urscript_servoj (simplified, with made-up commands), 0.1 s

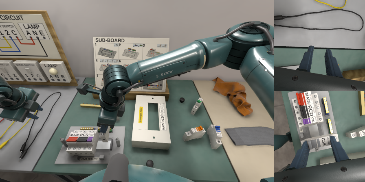R joints 99 14 -103 110 -94 60 15, 369 71 159, 10 30 -95, 99 -13 6, 46. L joints 91 71 -103 111 -113 68 -57, 476 363 123, 34 11 -94, 92 -24 30, 27. Torso joints 457. Base. Head -7 43. Camera 112 -10 540, 73 -9 -68, -13 -99 0
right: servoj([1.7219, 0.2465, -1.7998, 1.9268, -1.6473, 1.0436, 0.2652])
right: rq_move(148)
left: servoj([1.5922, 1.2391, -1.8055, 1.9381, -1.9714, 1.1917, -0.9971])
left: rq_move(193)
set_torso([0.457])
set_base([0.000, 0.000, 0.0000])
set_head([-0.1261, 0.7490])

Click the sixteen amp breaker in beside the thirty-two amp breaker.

right: servoj([1.6329, 0.1620, -1.8206, 1.8469, -1.6811, 0.9895, 0.2762])
right: rq_move(171)
set_base([0.000, 0.000, -0.0001])
set_head([-0.1278, 0.7486])
